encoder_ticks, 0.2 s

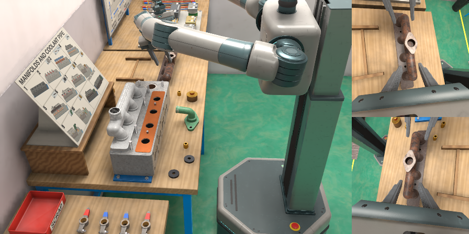R joints 89 65 -91 83 -69 95 -68, 555 -463 110, -24 30 -92, 97 -2 -25, 56. L joints 98 -15 -108 58 -52 67 -26, 558 -278 111, -25 -29 -93, -97 2 25, 56. Torso joints 617. Base. Camera 303 1309 970, 10 -79 -60, -99 -10 -4
3060,2786,1008,2997,1261,3128,1277,56,3160,1879,823,2708,1455,2815,1757,56,617,0,0,2048

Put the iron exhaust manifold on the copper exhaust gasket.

3053,2794,1007,3008,1260,3119,1284,56,3155,1877,819,2713,1451,2807,1761,56,617,0,0,2048
